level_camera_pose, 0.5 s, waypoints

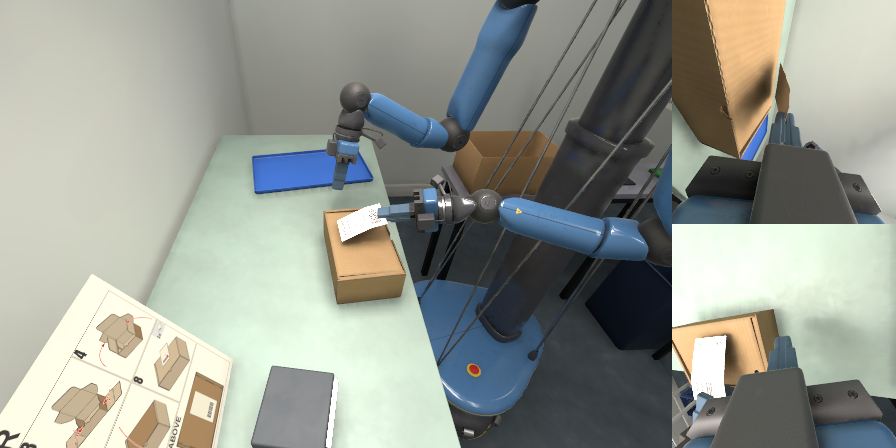R 16 507 749, -17 95 -27, -15 24 96, 0. L 121 494 609, -96 23 13, -24 -97 -4, 0. Base. Camera 635, 1 65 76, 100 -2 0
R504627437483595473485524596000 L530623402404523513476403496000 B500500500

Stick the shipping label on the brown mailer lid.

R504626419489592463486535593000 L530632402404523513476403496000
